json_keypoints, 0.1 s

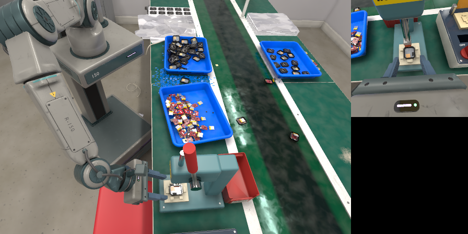R 690 -216 75, 53 54 -65, 71 -70 -1, 53. Camera 823 -370 696, -36 50 -79, 76 65 6
{"arm": {"points": [626.2, -280.9, 153.1, 664.1, -190.5, 75.1, 715.7, -241.6, 74.7]}}

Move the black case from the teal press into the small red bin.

{"arm": {"points": [643.8, -262.8, 144.6, 682.7, -173.3, 66.6, 732.2, -222.3, 66.2]}}
